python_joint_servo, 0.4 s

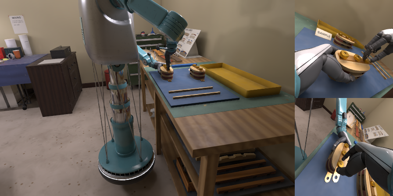R joints 43 55 -78 120 53 -42 -3, 320 -135 958, 0 -1 -100, 37 93 -1, 17, tips 15 25 124, 15 69 125, 6 44 73. L joints 29 25 -83 75 20 15 96, 340 -62 901, -25 -92 -31, -97 24 7, 70, tips 16 -4 125, 22 -90 126, 5 -88 125. Torso joints 467. Base. Camera -218 -1164 1266, 32 85 -41, 93 -37 -5
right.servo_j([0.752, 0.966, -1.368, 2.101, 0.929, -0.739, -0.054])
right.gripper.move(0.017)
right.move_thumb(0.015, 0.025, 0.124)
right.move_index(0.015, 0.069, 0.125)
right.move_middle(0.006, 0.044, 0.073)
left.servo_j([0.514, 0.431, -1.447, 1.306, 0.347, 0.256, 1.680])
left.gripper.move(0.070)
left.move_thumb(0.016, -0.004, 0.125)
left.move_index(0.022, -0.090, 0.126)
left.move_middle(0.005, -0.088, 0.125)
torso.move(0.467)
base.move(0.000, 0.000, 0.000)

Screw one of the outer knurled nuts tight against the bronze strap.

right.servo_j([1.003, 0.826, -1.510, 1.809, 1.689, -0.961, -1.174])
right.move_middle(0.006, 0.044, 0.074)
left.servo_j([0.519, 0.434, -1.452, 1.312, 0.350, 0.247, 1.688])
left.gripper.move(0.055)
left.move_thumb(0.019, -0.026, 0.124)
left.move_index(0.022, -0.073, 0.125)
left.move_middle(0.003, -0.083, 0.125)
torso.move(0.466)
